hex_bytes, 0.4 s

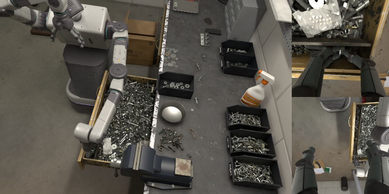R -326 812 912, 0 100 0, 99 0 -12, 126, tips 0 -75 146, 12 74 147, -12 74 147. L -202 1254 530, 6 100 3, -17 4 -99, 7, tips 0 16 145, 12 -7 146, -12 -8 147. Camera 1297, 6 81 59, 100 -8 0

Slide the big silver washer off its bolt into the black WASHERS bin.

80080080080080080000080080080080080080080080080080D7DD67C800800800FFF800800800800800800800800800
